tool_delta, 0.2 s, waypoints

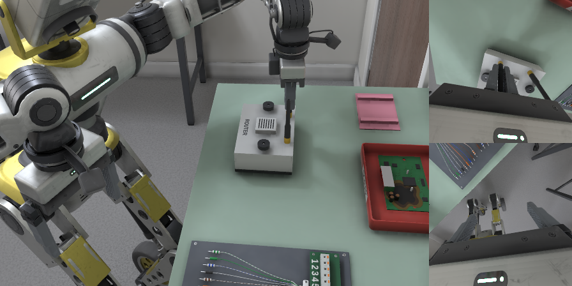R -222 512 440, 0 100 0, -56 0 -83, 110. L 118 624 837, 0 100 0, -6 0 -100, 12. Base. Camera 725, -5 66 75, 100 7 0

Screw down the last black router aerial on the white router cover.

R500500500 L500501499500500554496 B500500500
